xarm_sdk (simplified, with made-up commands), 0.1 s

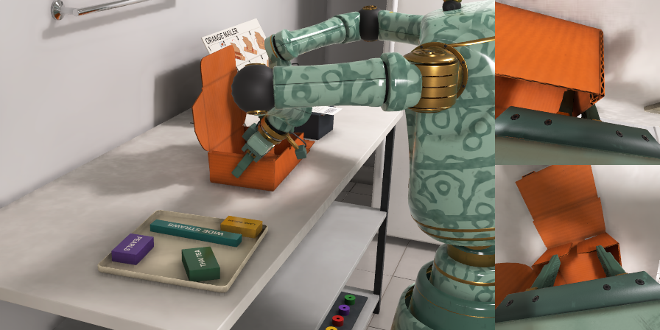R 546 -124 84, 3 2 -100, -100 -1 -3, 69. L 539 112 40, 59 4 -81, -7 100 0, 14. Base. Camera -157 1545 632, 40 -85 -34, -90 -43 1
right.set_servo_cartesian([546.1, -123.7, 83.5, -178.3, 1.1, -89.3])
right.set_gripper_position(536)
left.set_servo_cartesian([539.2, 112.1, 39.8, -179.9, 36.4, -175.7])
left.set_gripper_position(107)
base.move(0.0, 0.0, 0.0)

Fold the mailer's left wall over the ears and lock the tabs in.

right.set_servo_cartesian([546.5, -124.8, 69.7, -179.3, 1.1, -89.1])
right.set_gripper_position(559)
left.set_servo_cartesian([540.9, 115.1, 38.4, -179.6, 35.9, -175.8])
left.set_gripper_position(0)
base.move(0.0, -0.1, 0.0)
